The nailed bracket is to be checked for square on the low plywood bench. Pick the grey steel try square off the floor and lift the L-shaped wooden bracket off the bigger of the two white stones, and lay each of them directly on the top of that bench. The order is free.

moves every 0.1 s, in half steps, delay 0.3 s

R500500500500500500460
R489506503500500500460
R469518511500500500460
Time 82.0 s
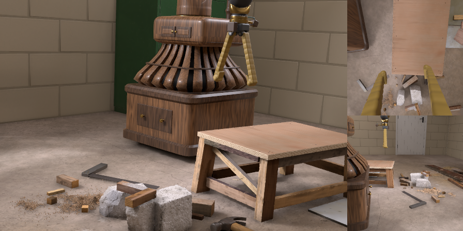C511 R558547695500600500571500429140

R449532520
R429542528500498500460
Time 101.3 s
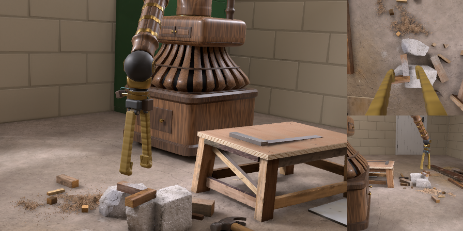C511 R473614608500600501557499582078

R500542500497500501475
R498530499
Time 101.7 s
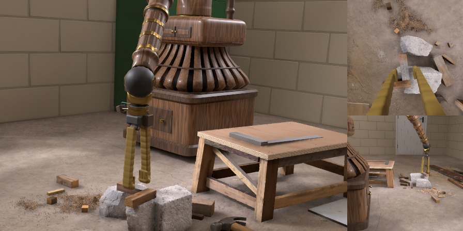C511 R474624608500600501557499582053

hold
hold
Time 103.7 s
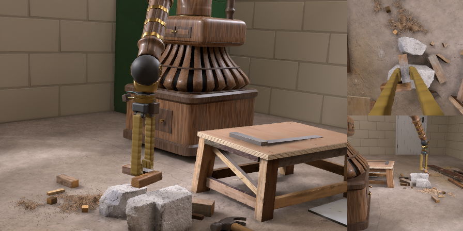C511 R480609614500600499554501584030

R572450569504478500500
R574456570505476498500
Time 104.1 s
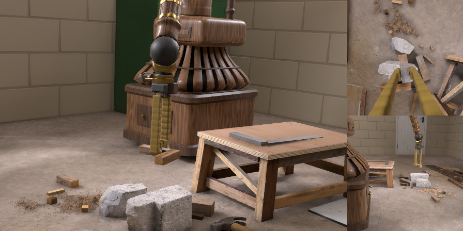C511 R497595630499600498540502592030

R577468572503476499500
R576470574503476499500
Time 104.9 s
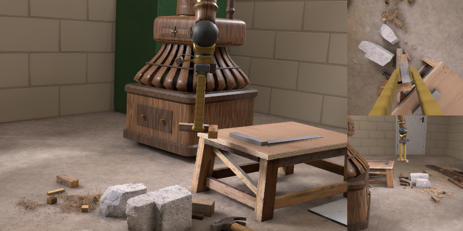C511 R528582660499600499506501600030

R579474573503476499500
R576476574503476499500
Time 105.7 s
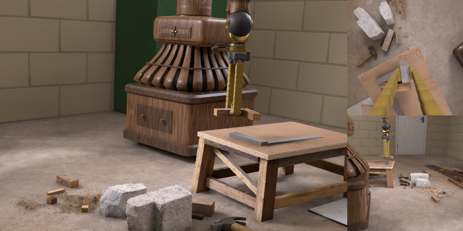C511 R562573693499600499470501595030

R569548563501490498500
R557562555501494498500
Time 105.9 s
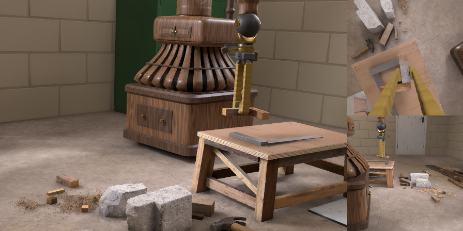C511 R570575702499600500462500593030

R537564537
R518556518
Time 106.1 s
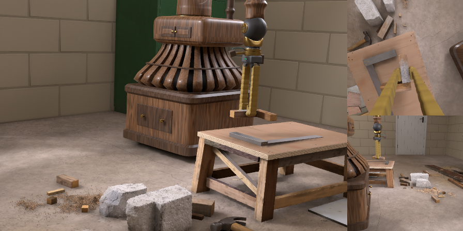C511 R580582710500600500458500591030

R505542507500500500500
R501526503
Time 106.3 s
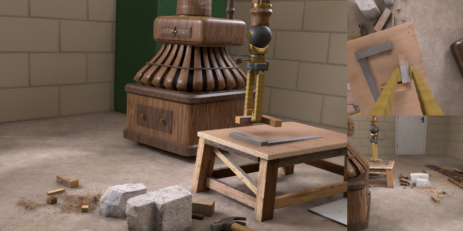C511 R583587713500600500457500590030

R501510498
hold
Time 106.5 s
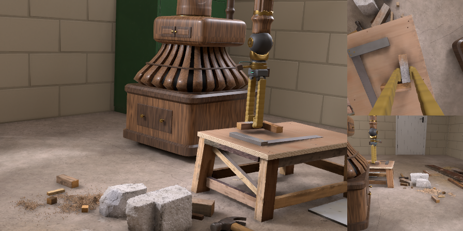C511 R583592714500600501457499590030

hold
hold
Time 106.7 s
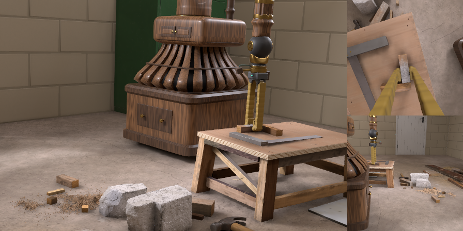C511 R583593714500600500457500590030

hold
R500498500
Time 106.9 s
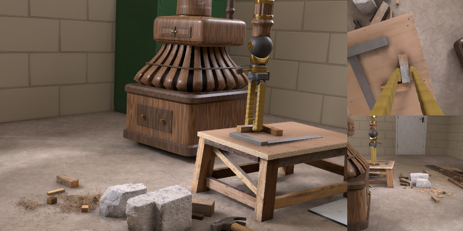C511 R583593714500600500457500590030

hold
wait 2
R500500500500500500515
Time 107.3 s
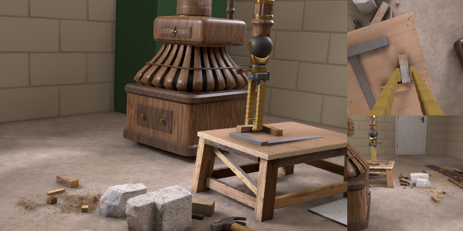C511 R583593714500600500457500590030

hold
hold
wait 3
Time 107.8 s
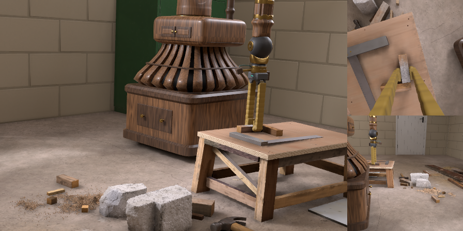C511 R583593714500600500457500590030

hold
hold
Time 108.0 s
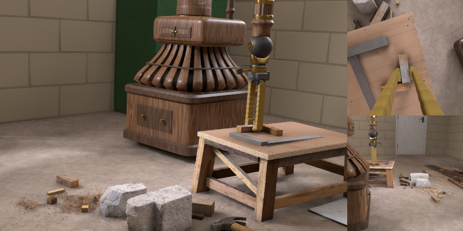C511 R583593714500600500457500590037

R500492500500500500540
R500476500500500500540
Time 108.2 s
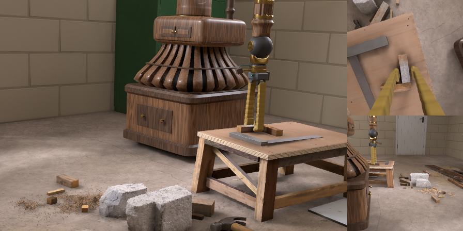C511 R583593714500600500457500590046

R500456500500500500540
R500432500500500500540
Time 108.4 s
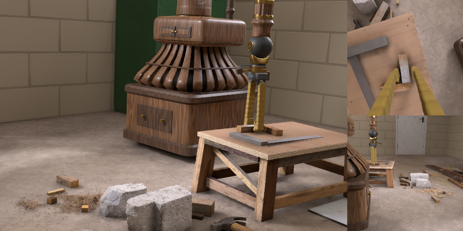C511 R583593714500600500457500590047

R499418502500500500540
R498408499500500500535
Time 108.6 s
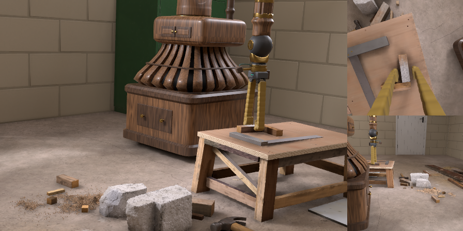C511 R583588714500600500457500590066

R498408499
R501414498
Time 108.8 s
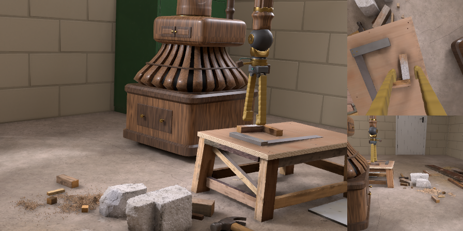C511 R583579714500600500457501590084

R501426503
R500444500
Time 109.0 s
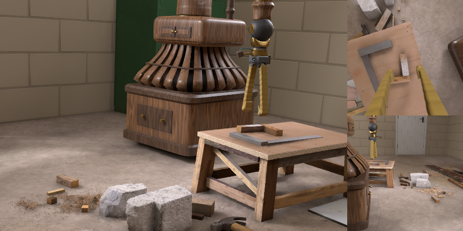C511 R583569714500600499457501590102

R500464500
R500484500
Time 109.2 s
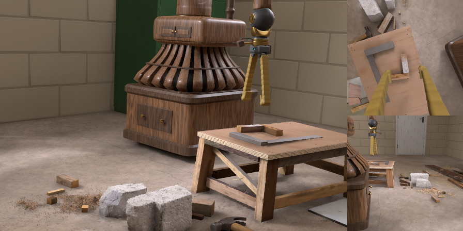C511 R583563714500600499457501590110

hold
hold
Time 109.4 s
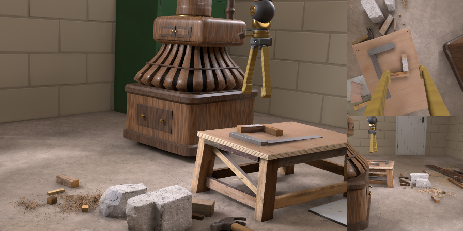C511 R583557714500600499457501590110

hold
hold
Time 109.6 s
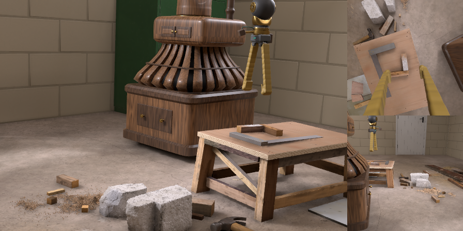C511 R583556714500600500457500590110

hold
hold
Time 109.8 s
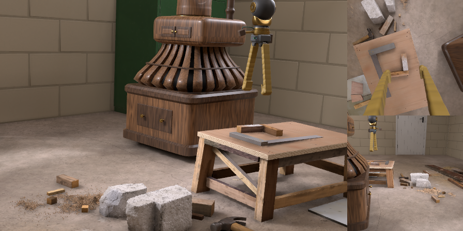C511 R583556714500600500457500590110

hold
hold
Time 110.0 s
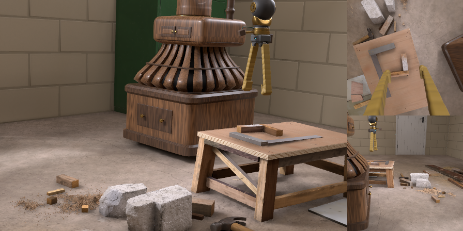C511 R583556714500600500457500590110

hold
hold
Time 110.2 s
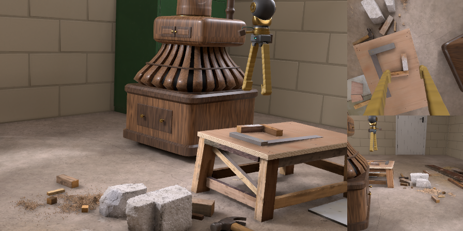C511 R583556714500600500457500590110

hold
hold
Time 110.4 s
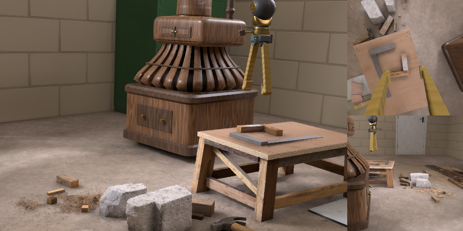C511 R583556714500600500457500590110

done
